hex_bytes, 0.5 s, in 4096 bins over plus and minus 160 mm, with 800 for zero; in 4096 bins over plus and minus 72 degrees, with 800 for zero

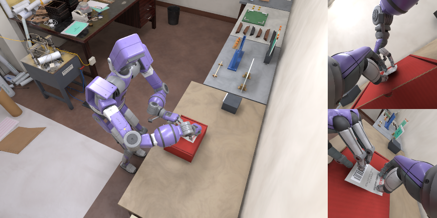R 194 1169 744, 8 100 -5, 62 -1 78, 28, tips 14 24 125, 24 66 125, 6 66 126, -10 40 66. L 113 1150 788, 62 71 -34, -62 71 33, 20, tips 15 -27 124, 24 -62 125, 6 -62 125, -10 -41 62. Base. Camera 1269, 0 77 64, 100 -1 0

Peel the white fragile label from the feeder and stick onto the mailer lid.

800800800800800800D3580E82E7F68008008008008008008008008007FE8566E38008008007FE7F98577FE7FF75C7FE80175B7FE800803812800800800
